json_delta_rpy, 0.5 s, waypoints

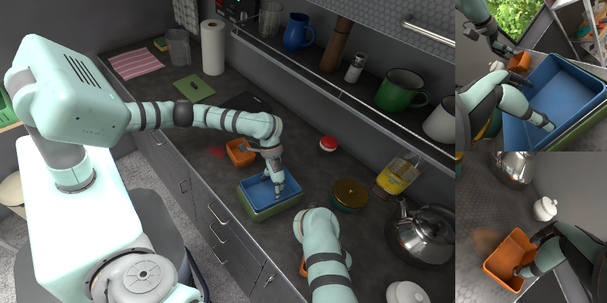R 475 -353 76, -5 7 -100, 56 -82 -9, 36, tips 13 6 105, 13 73 105, 5 37 63. L 492 -99 73, -1 -3 -100, 11 99 -3, 54, tips 16 8 104, 18 -80 107, 5 -37 63. Camera 142 -368 768, 35 52 -78, 85 -53 2

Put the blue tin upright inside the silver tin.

{"right": {"position": {"x": -0.2, "y": -0.2, "z": 0.0}, "rotation": {"roll": -0.2, "pitch": -0.2, "yaw": 0.7}, "grip": 0.45, "thumb": {"thumb_x": 0.1, "thumb_y": -0.1, "thumb_z": 0.0}, "index": {"index_x": 0.0, "index_y": 0.2, "index_z": 0.0}}, "left": {"position": {"x": 0.0, "y": 0.0, "z": -18.0}, "rotation": {"roll": 0.1, "pitch": 0.0, "yaw": 0.0}, "grip": 0.99, "thumb": {"thumb_x": 0.1, "thumb_y": 20.1, "thumb_z": -10.6}, "index": {"index_x": 1.4, "index_y": -19.3, "index_z": -6.9}, "middle": {"middle_x": 0.1, "middle_y": 0.0, "middle_z": 0.5}}}
